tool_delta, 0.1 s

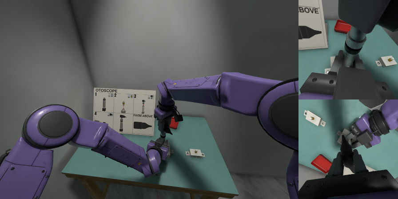R 72 418 397, 0 100 1, -81 0 -58, 29. L 75 537 405, 36 45 81, 92 -1 -40, 30. Camera 615, 0 54 84, 100 0 0

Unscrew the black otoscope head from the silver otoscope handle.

R499500500499500422490 L500500501500500501490
